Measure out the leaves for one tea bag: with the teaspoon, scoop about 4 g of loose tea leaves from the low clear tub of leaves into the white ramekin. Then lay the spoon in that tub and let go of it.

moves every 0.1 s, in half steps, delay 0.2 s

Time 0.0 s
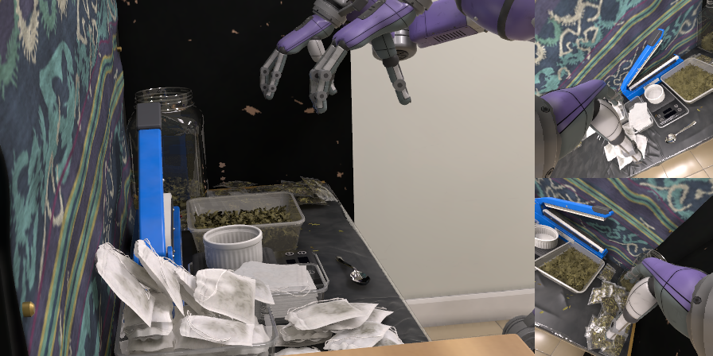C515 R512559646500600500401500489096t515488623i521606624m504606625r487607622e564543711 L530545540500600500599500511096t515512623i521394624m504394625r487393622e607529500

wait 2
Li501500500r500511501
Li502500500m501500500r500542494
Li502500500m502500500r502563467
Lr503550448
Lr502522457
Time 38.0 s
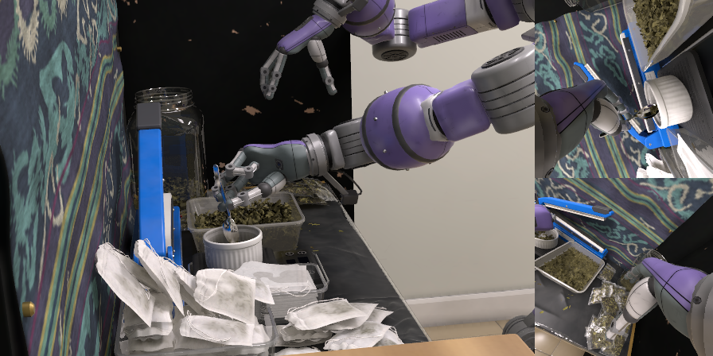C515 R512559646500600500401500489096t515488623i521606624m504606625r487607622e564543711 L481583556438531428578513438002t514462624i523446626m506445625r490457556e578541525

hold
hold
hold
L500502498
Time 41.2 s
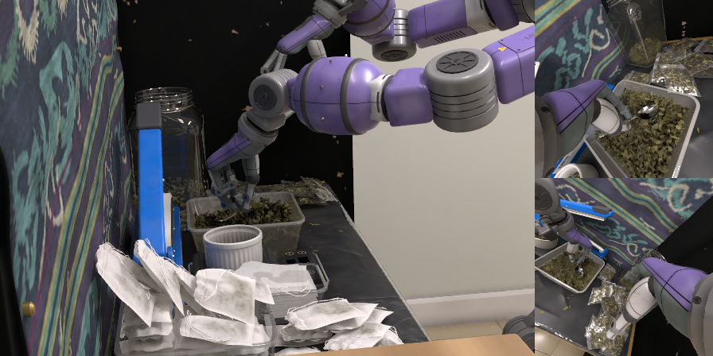C515 R512559646500600500401500489096t515488623i521606624m504606625r487607622e564543711 L484599599509599505588494453002t514462624i523446626m506445625r490457556e566545550

L498522498506500498500
L498522498506500498500
hold
hold
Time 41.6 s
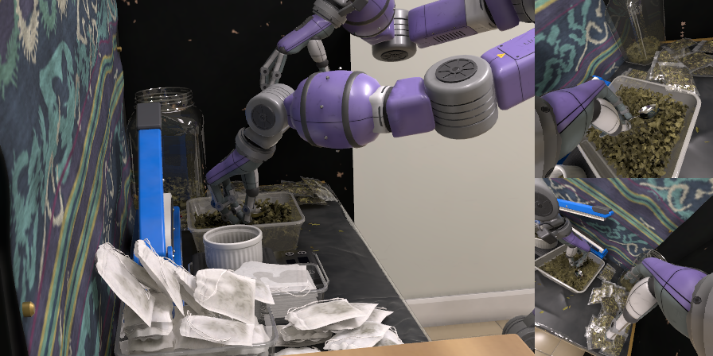C515 R512559646500600500401500489096t515488623i521606624m504606625r487607622e564543711 L484604600511599510588495453002t514462624i523446626m506445625r490457556e566548552

L500500500
hold
hold
hold
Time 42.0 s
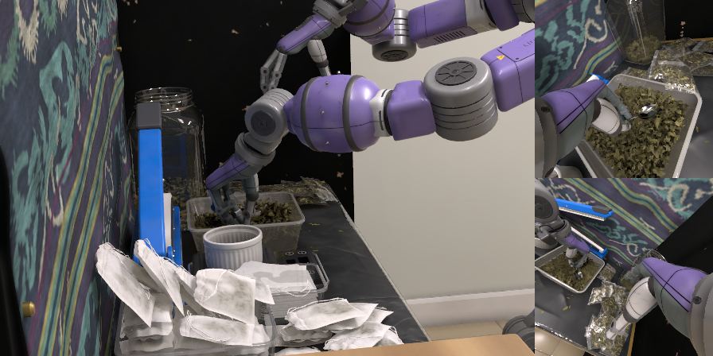C515 R512559646500600500401500489096t515488623i521606624m504606625r487607622e564543711 L484606600512599511588494453002t514462624i523446626m506445625r490457556e566549553

hold
hold
hold
hold
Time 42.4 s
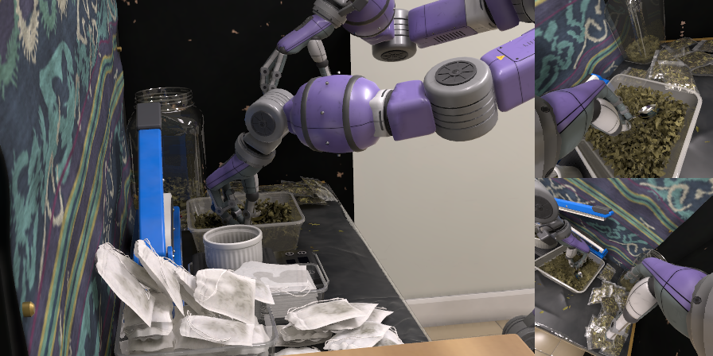C515 R512559646500600500401500489096t515488623i521606624m504606625r487607622e564543711 L484606600512599511588494453002t514462624i523446626m506445625r490457556e566549553

hold
hold
hold
hold
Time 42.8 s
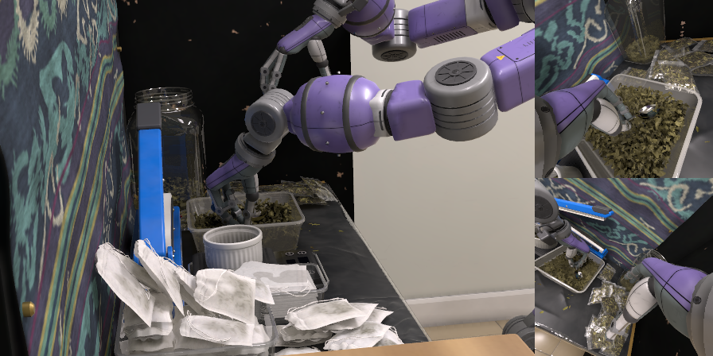C515 R512559646500600500401500489096t515488623i521606624m504606625r487607622e564543711 L484606600512599511588494453002t514462624i523446626m506445625r490457556e566549553

hold
hold
hold
hold
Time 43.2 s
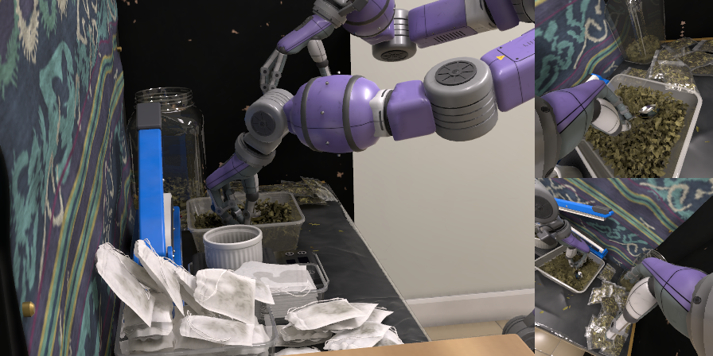C515 R512559646500600500401500489096t515488623i521606624m504606625r487607622e564543711 L484606600512599511588494453002t514462624i523446626m506445625r490457556e566549553

hold
hold
hold
hold
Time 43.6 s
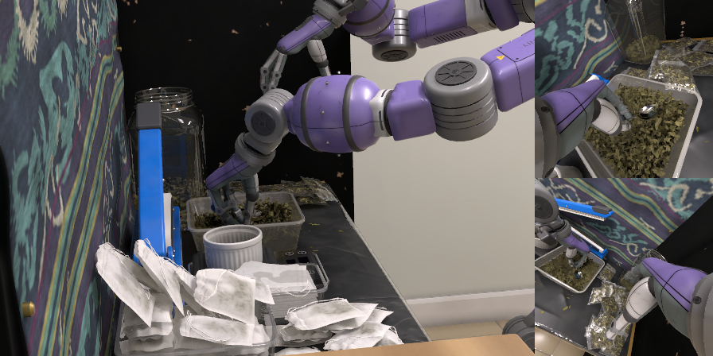C515 R512559646500600500401500489096t515488623i521606624m504606625r487607622e564543711 L484606600512599511588494453002t514462624i523446626m506445625r490457556e566549553

hold
hold
hold
hold
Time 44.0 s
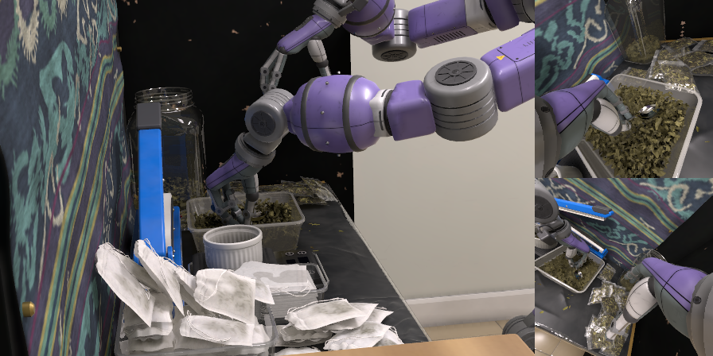C515 R512559646500600500401500489096t515488623i521606624m504606625r487607622e564543711 L484606600512599511588494453002t514462624i523446626m506445625r490457556e566549553

hold
hold
hold
hold
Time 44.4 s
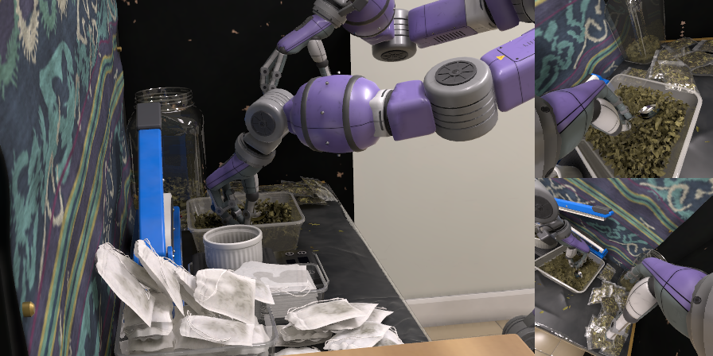C515 R512559646500600500401500489096t515488623i521606624m504606625r487607622e564543711 L484606600512599511588494453002t514462624i523446626m506445625r490457556e566549553

hold
hold
hold
hold
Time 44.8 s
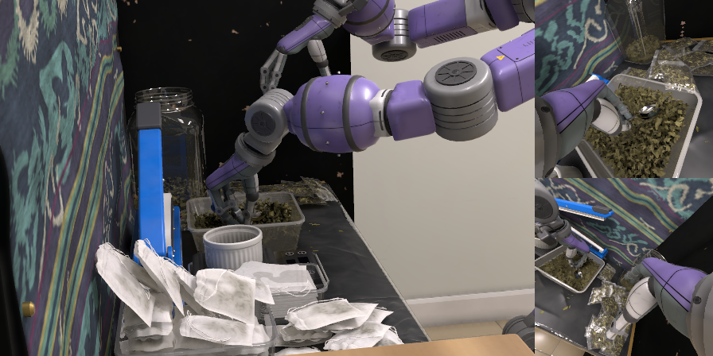C515 R512559646500600500401500489096t515488623i521606624m504606625r487607622e564543711 L484606600512599511588494453002t514462624i523446626m506445625r490457556e566549553

hold
hold
hold
hold
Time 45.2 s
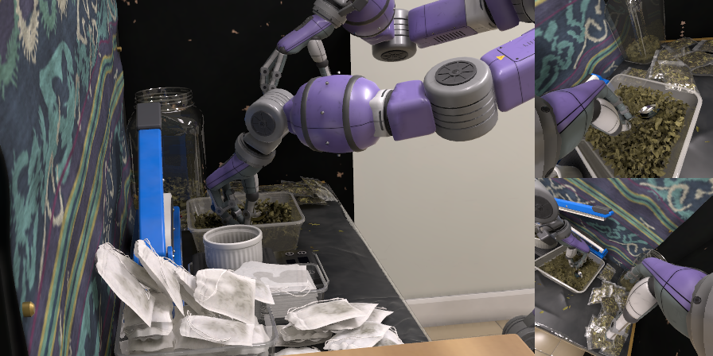C515 R512559646500600500401500489096t515488623i521606624m504606625r487607622e564543711 L484606600512599511588494453002t514462624i523446626m506445625r490457556e566549553

hold
hold
hold
hold
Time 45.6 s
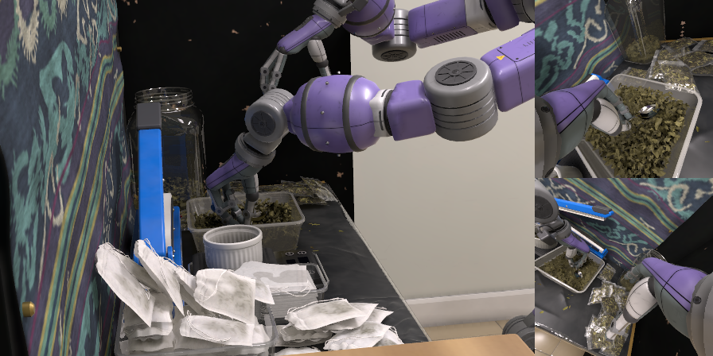C515 R512559646500600500401500489096t515488623i521606624m504606625r487607622e564543711 L484606600512599511588494453002t514462624i523446626m506445625r490457556e566549553

hold
hold
hold
hold
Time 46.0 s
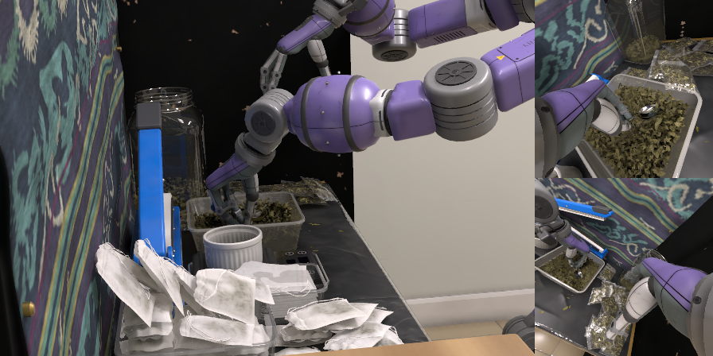C515 R512559646500600500401500489096t515488623i521606624m504606625r487607622e564543711 L484606600512599511588494453002t514462624i523446626m506445625r490457556e566549553

hold
hold
hold
hold
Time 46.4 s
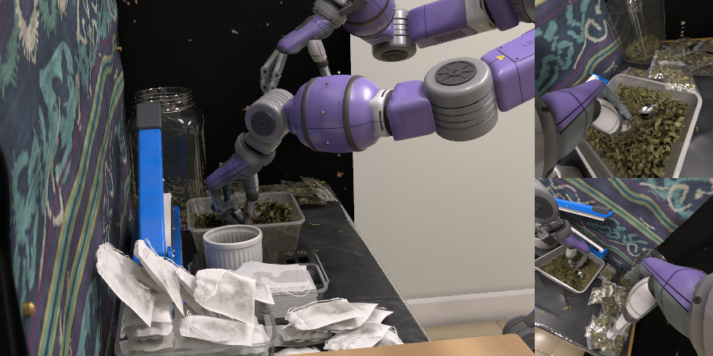C515 R512559646500600500401500489096t515488623i521606624m504606625r487607622e564543711 L484606600512599511588494453002t514462624i523446626m506445625r490457556e566549553

hold
hold
hold
hold
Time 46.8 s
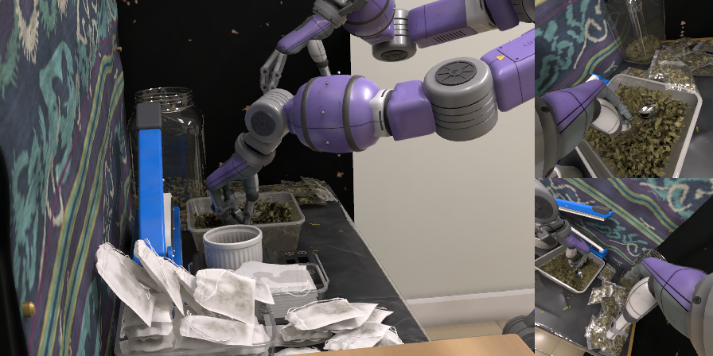C515 R512559646500600500401500489096t515488623i521606624m504606625r487607622e564543711 L484606600512599511588494453002t514462624i523446626m506445625r490457556e566549553

hold
hold
hold
hold
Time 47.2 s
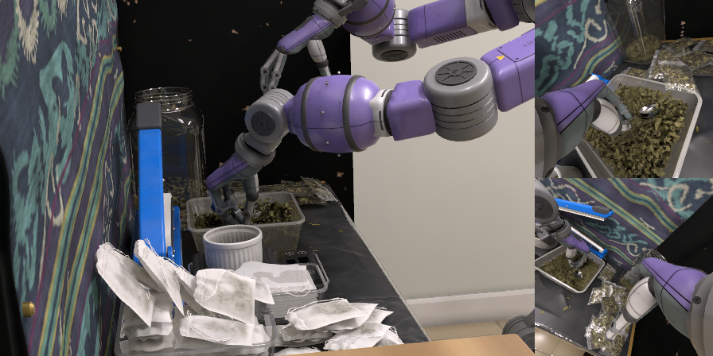C515 R512559646500600500401500489096t515488623i521606624m504606625r487607622e564543711 L484606600512599511588494453002t514462624i523446626m506445625r490457556e566549553

hold
Lt502490497
Lt501496498i500500499m500500499r500501503
Lt501505500i500492500m500494500r500501506
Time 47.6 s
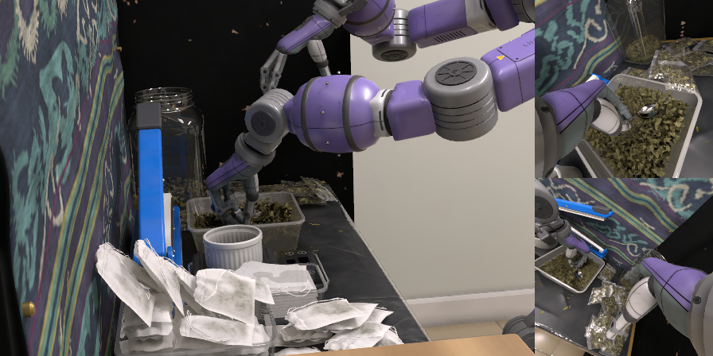C515 R512559646500600500401500489096t515488623i521606624m504606625r487607622e564543711 L484606600512599511588494453002t514462624i523446626m506445625r490457556e566549553

Lt500509500i501488500m500491500r500502509
Lt500510501i500491500m500492501r500502507
Lt500506500
Lt500502500
